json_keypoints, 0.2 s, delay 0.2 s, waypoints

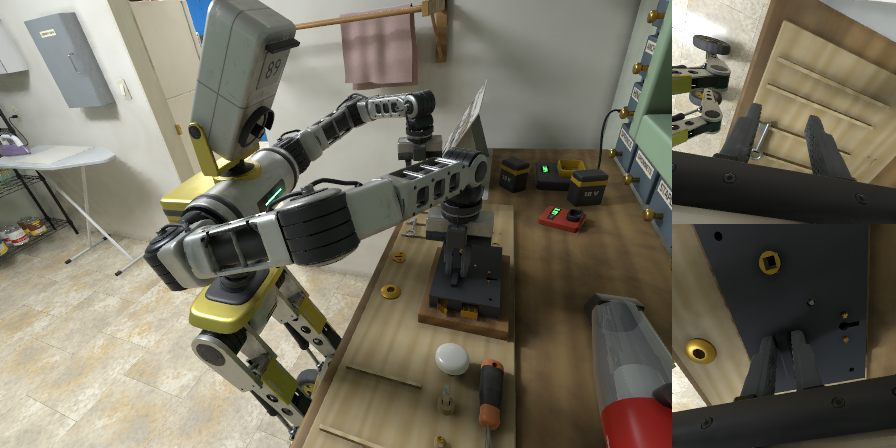R 492 -17 84, 0 -3 -100, 100 -9 0, 17. L 384 314 111, 0 0 -100, 100 10 0, 45. Base. Camera 491 -573 539, -33 79 -52, 94 31 -14
{"right": {"points": [492.0, -12.9, 204.2, 473.7, -15.2, 84.2, 510.2, -18.4, 84.3]}, "left": {"points": [384.1, 314.3, 231.2, 416.6, 317.2, 111.3, 352.0, 311.0, 111.2]}, "base": [0.0, 0.0, 0.000]}

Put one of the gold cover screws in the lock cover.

{"right": {"points": [490.5, -15.1, 219.6, 473.0, -17.0, 99.5, 509.5, -20.3, 99.8]}, "left": {"points": [384.1, 314.3, 231.2, 416.6, 317.3, 111.2, 352.0, 311.0, 111.1]}}
